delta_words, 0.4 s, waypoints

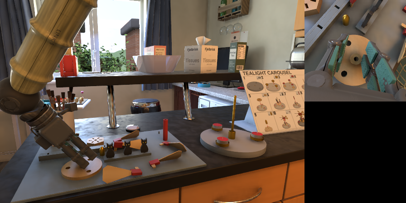R -199 265 508, 44 82 37, 62 1 -78, 38. Base. Camera 311, 0 21 98, 100 0 0

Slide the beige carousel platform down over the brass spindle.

R near 1 tipaway 3 tipright 3 close 38 B500500500
